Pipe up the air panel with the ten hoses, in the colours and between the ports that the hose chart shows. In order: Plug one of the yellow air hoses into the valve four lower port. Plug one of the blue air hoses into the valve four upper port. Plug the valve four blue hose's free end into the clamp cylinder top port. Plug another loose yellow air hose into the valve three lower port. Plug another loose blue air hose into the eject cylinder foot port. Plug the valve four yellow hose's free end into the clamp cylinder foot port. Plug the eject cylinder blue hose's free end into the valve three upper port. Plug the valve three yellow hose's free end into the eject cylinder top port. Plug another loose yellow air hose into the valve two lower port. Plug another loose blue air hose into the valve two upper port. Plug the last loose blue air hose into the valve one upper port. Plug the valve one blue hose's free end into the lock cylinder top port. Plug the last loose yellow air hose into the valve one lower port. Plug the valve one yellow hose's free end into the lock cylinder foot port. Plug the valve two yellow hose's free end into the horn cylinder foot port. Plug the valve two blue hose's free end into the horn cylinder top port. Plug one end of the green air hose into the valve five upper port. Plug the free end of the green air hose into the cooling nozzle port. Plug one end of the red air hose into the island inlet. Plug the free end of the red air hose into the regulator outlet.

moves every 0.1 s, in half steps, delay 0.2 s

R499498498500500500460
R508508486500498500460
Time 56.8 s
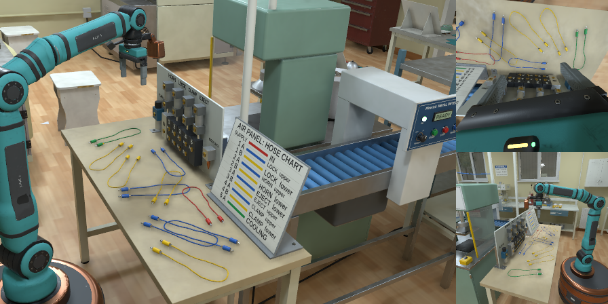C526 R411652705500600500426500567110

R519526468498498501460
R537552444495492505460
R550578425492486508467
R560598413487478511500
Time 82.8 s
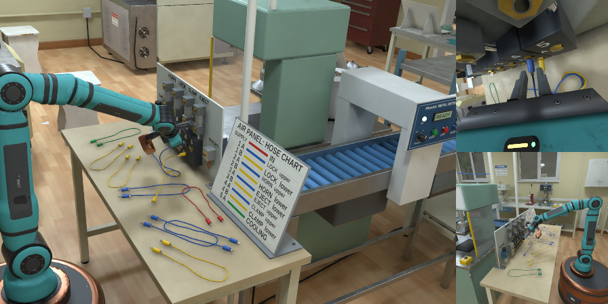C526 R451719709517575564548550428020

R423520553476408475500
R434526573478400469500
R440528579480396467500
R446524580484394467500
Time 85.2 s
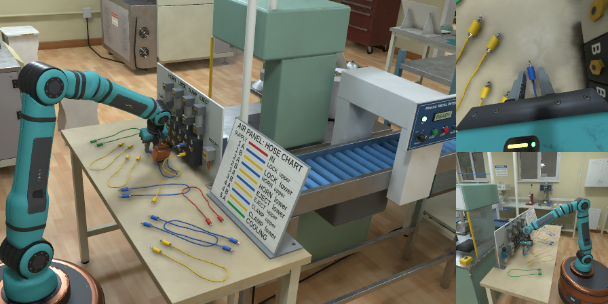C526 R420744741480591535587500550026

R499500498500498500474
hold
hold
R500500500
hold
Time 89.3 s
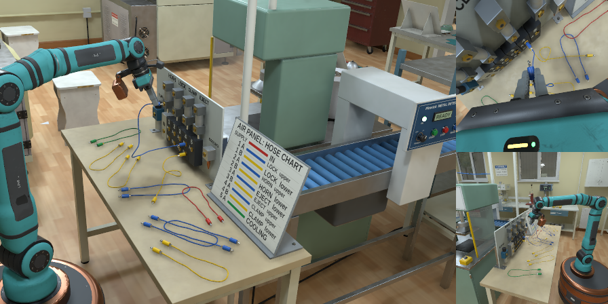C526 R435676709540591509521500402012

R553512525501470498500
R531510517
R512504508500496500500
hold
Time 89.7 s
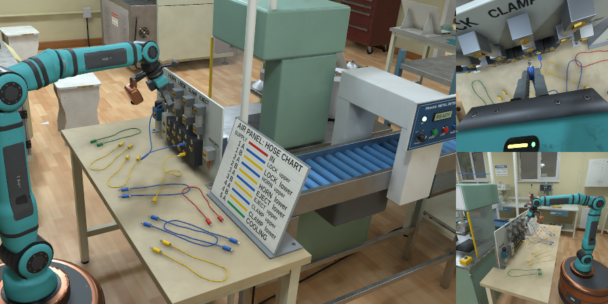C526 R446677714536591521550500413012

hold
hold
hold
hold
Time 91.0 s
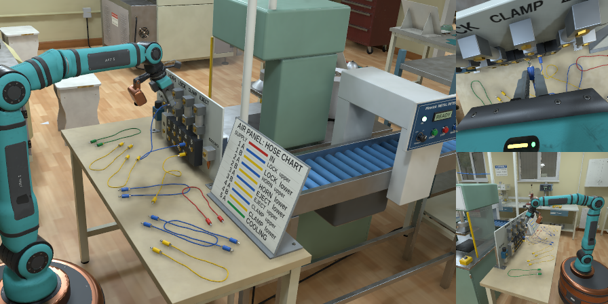C526 R447677714535591521550500414012

R522496510
R520498510
R516496509501500498500
R516498509
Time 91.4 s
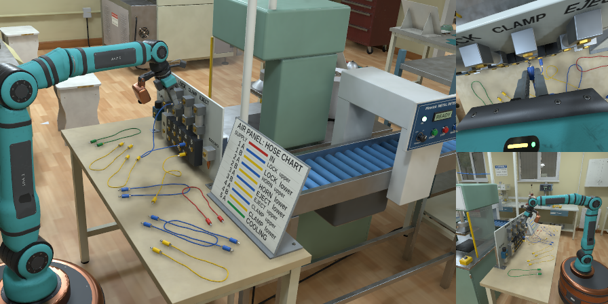C526 R451677716533593519550500414012

R516500509501500496500
R520502512504498495500
R523504515
R527504516506500493500
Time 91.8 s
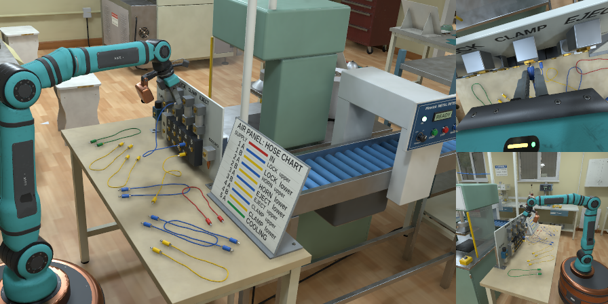C526 R453677718534592519550500413012

R530506519507500491500
hold
hold
R510502507503500497500
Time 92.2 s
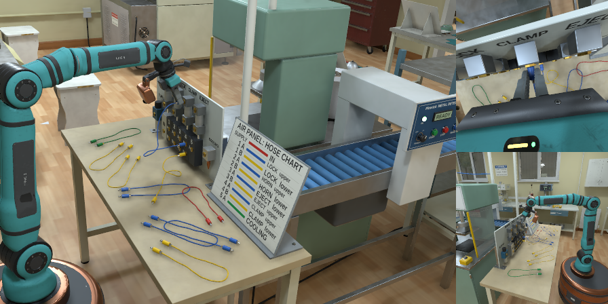C526 R454677718534592520550500414012

R501498502499500502500
R498498499
R496498499499500502500
hold
R499498498
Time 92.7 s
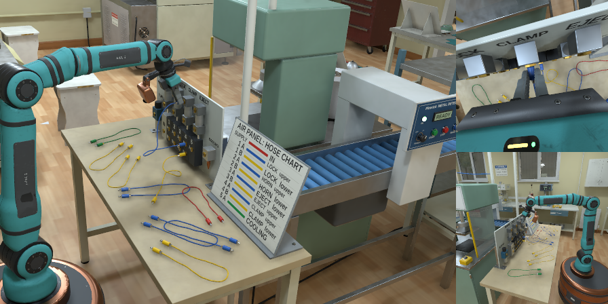C526 R454677718533593519550500414012

hold
hold
R499498498500500500510
R498498499500500500508
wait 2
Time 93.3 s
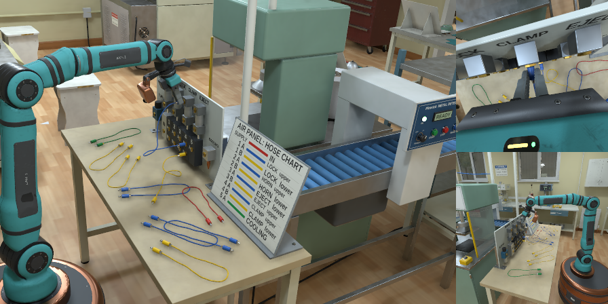C526 R454677718533593519550500414021

R488488490
R469476479500502500500
R447462468500518500500
R429456463500542500500
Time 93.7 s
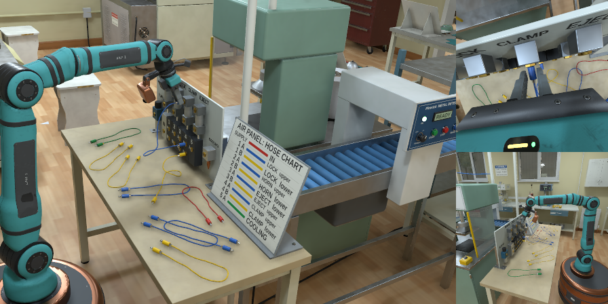C526 R453676718533593519550500414020

R426462467499570502506
R429472472499590502500
R438482478498602501500
R445488482498608501500
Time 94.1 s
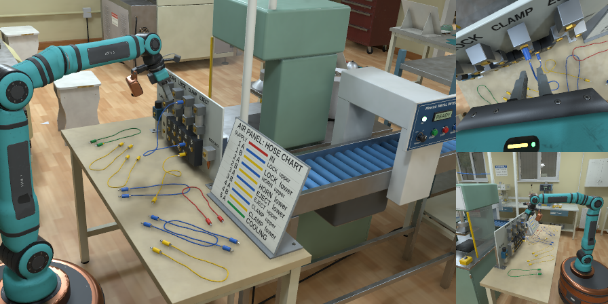C526 R441670712536593510525500403026

R450490486499610504500
R454494487499612504500
R455496489499612504500
R457498490499612502500
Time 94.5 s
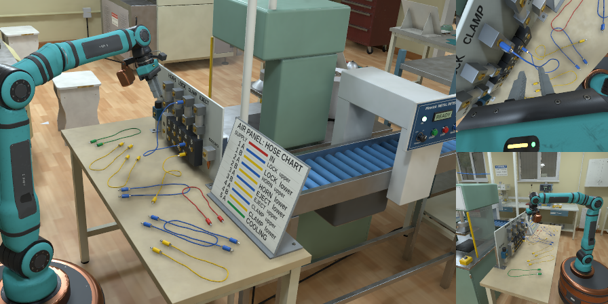C526 R432668709533593486462500408026

R459500491499610502500
R459500491501610502500
R461502491501610502500
R463502492501610502500
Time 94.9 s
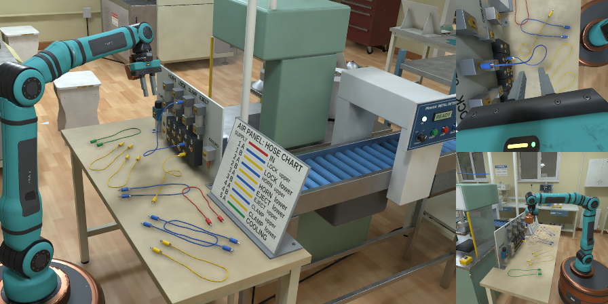C526 R425668708516594469412499452026

R465504492499610502500
R465506492499610502500
R464506494499612502500
R464508494502612501500
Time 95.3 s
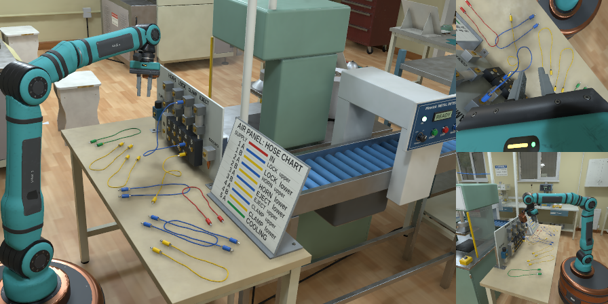C526 R418669707492594467401498516026

R466512495502610501500
R468516495500610500500
R472522496499610502500
R476528497499610502500
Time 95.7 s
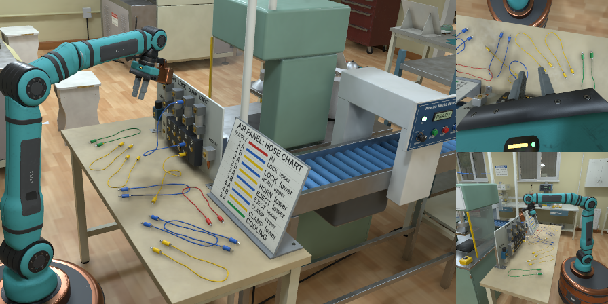C526 R412671706473594479433497574026

R482538499499610504500
R485550500499610504500
R493562504500610506500
R496570505502608507500
